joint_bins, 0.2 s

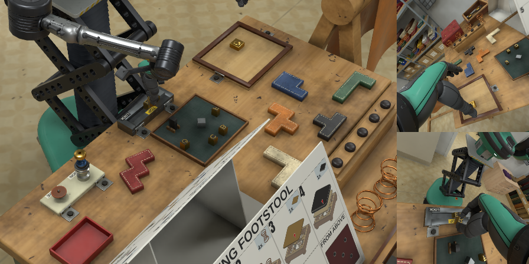R joints 105 55 -103 75 126 -105 -124, 467 -312 78, 1 1 -100, -83 56 0, 5, tips 15 31 124, 16 58 125, 7 45 63, -10 41 56, -22 42 51. L joints 108 17 -77 99 65 -98 77, 495 -47 240, 0 0 -100, -100 0 0, 96, tips 15 12 123, 21 -106 124, 4 -106 125, -13 -107 122, -28 -104 102. Torso joints 232. Camera 1206 -1244 1175, -38 59 -72, 83 56 2

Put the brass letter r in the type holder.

133 125 121 139 112 113 88 0 128 128 128 128 128 128 128 128 128 128 128 128 128 128 128 128 128 128 128 128 128 128 255 128 128 128 128 128 128 128 128 128 128 128 128 128 128 128 128
